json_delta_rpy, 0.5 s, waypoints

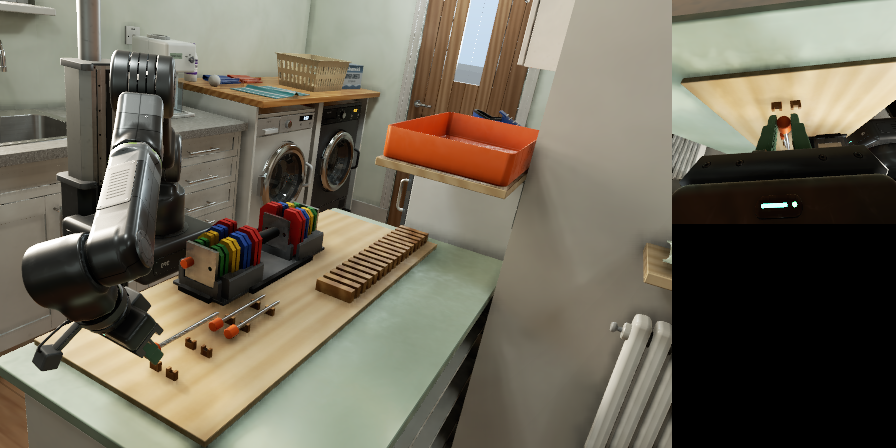R 491 -422 76, 0 58 -82, -100 1 1, 19. Base. Camera 1011 -914 573, -41 84 -35, 87 48 14

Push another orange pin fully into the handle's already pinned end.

{"arm": {"position": {"x": -87.5, "y": 60.9, "z": 24.3}, "rotation": {"roll": 0.2, "pitch": 0.1, "yaw": 0.1}, "grip": 0.09}, "base": {"forward": 0.0, "left": 0.1, "turn_left": 0.0}}
